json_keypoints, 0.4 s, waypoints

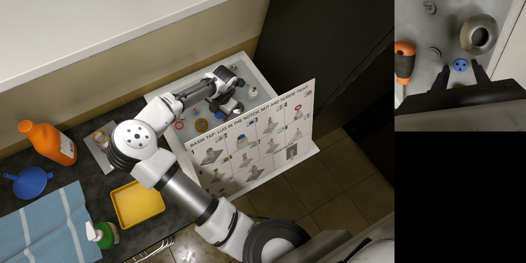R 680 -163 21, -1 -1 -100, -94 -35 2, 52. Base. Camera 339 104 871, 34 -17 -92, -48 -88 -1
{"arm": {"points": [681.5, -162.3, 141.4, 713.3, -150.9, 20.8, 646.1, -175.8, 22.0]}, "base": [0.0, 0.0, 0.000]}

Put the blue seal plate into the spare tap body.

{"arm": {"points": [681.6, -161.9, 141.6, 694.6, -157.5, 21.4, 665.1, -168.5, 21.9]}, "base": [-0.2, 0.1, 0.000]}
